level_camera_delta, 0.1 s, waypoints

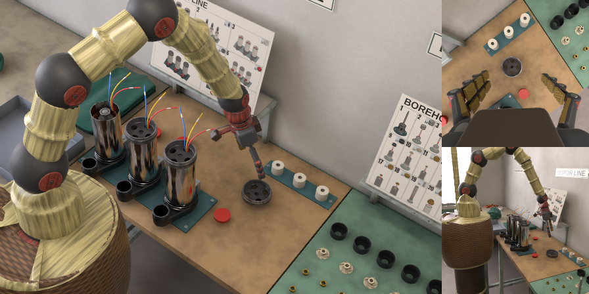R 148 1401 1242, 27 96 5, 31 -4 -95, 120. Base. Camera 1594, 3 73 68, 100 -4 0

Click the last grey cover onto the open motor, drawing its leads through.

R519557511501503498500 B500500500
